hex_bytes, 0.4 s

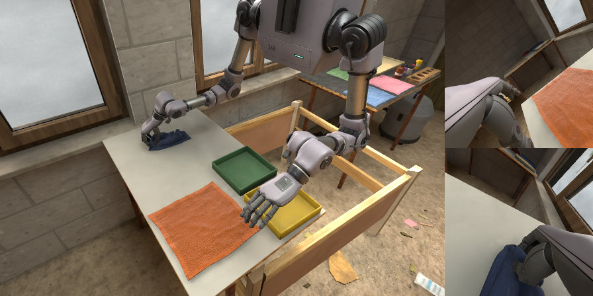R -330 742 956, 9 100 2, -96 9 -27, 6, tips 16 43 120, 22 65 125, 5 63 125, -12 60 122, -31 59 110. L 109 600 449, -27 95 -16, 81 31 50, 96, tips 15 12 123, 26 -105 124, 5 -106 125, -16 -106 122, -40 -102 103. Base. Camera 759, 0 63 78, 100 0 0

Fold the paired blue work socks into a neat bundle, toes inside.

7F57DE802800800800FFF80080C7FC7FF7D87F68007DC7F48037E58008087E8800800800800800800800000800800800800800800800800800800800800800800800800800800
